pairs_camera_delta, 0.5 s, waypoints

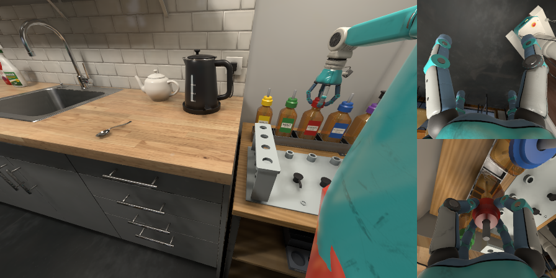R 453 -150 612, 0 84 55, -48 48 -74, 37, tips 0 -25 123, 25 0 123, 0 26 123, -26 0 122. L -530 119 46, 0 84 54, 68 -40 61, 126, tips 0 73 123, 73 0 123, 0 -73 123, -73 0 123. Base. Head -47 33. Camera 415, 0 -84 -54

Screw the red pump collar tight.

R: position x=+0 y=+0 z=+0 rotation rx=-0.1 ry=+27.7 rz=+17.9 grip=-14 thumb thumb_x=+0 thumb_y=+15 thumb_z=-7 index index_x=-22 index_y=+0 index_z=-10 middle middle_x=+0 middle_y=-24 middle_z=-11 ring ring_x=+22 ring_y=+0 ring_z=-10 | L: position x=+0 y=+0 z=+0 | base forward=+0 left=+0 turn_left=+0.0
